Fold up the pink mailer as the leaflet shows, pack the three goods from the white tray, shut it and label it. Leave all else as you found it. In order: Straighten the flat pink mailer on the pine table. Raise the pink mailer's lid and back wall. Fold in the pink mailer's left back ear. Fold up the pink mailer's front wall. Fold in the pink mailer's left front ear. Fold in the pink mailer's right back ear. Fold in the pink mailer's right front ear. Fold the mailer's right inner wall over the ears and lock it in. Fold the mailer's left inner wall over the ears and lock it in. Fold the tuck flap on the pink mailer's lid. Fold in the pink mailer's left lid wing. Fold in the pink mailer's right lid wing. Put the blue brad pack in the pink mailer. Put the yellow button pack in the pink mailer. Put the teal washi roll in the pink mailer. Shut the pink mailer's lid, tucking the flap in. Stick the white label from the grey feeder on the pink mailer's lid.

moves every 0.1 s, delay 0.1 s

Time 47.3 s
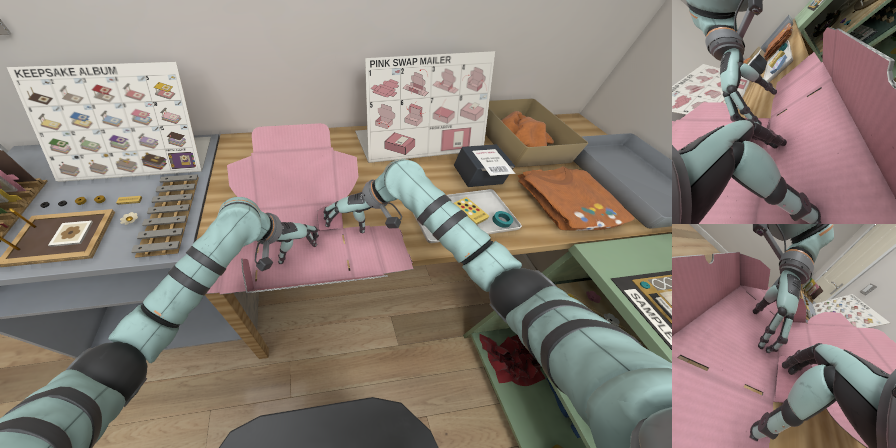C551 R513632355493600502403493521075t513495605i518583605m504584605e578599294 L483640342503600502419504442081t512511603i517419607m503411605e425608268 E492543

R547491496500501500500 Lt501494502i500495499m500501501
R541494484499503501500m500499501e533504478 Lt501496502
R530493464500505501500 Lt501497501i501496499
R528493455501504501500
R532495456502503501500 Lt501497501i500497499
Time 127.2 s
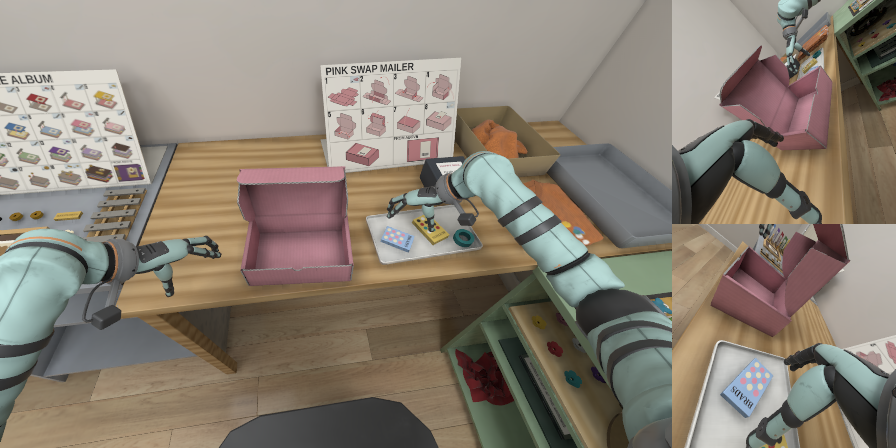C551 R550625353500600499411500545080t512488603i518590604m504591605e605594282 L438614312509599510435514426081t513513602i517410604m504408604e392606231 E492543

R500498499
hold
hold
R494506496
R484519490
R483523490
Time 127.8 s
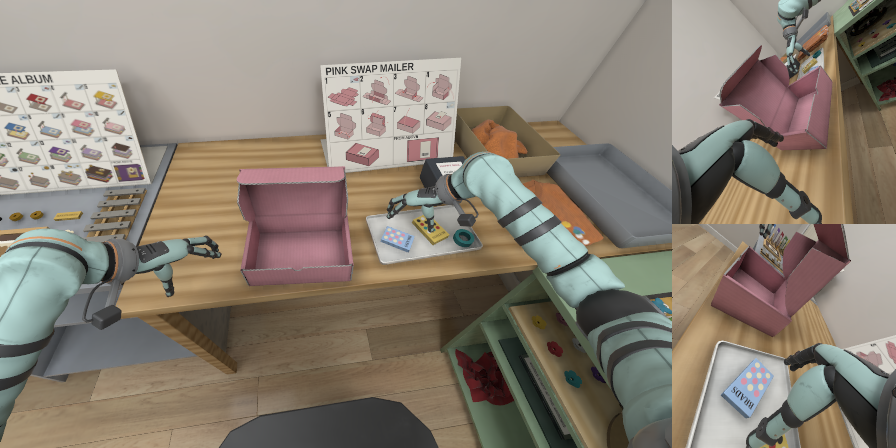C551 R549626353500600499411500545080t512488603i518590604m504591605e605595281 L438614312509599510435514426081t513513602i517410604m504408604e392606232 E492543

R491518494
R497514497
R500513498
R500509499
hold
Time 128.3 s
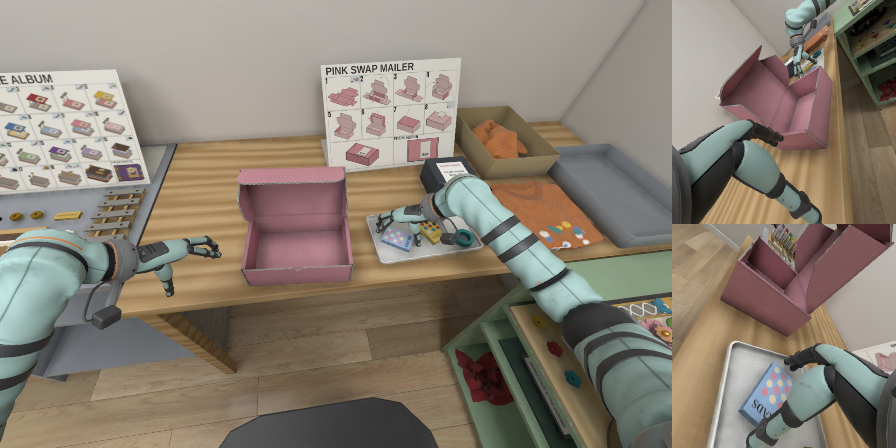C551 R545638350500600499411500545080t512488603i518590604m504591605e601601278 L438614312509599510435514426081t513513602i517410604m504408604e392606232 E492543

R500499499
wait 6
Rt500504501i500496501m500496500
Rt500505502i500495502m500495501
Ri500495501
Rt500505501i500497500m500494500
